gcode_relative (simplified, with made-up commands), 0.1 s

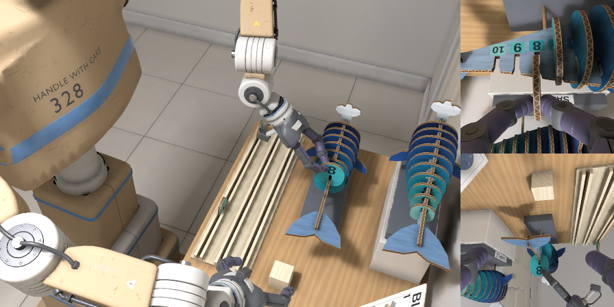R 543 -161 208, 11 74 -67, -99 15 0, 89, tips 0 -53 146, 0 53 146. L 559 169 183, 69 4 -72, -8 100 -1, 0, tips 0 9 145, 0 -8 146. Base. Camera 678 -601 1007, -28 63 -73, 91 41 0

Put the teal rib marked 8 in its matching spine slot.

T1 G91 G1 X0.2 Y0.4 Z0.1 A0.0 B0.0 C0.0 S89.3
T2 G91 G1 X-0.1 Y0.3 Z-7.9 A0.8 B0.1 C0.8 S0.0
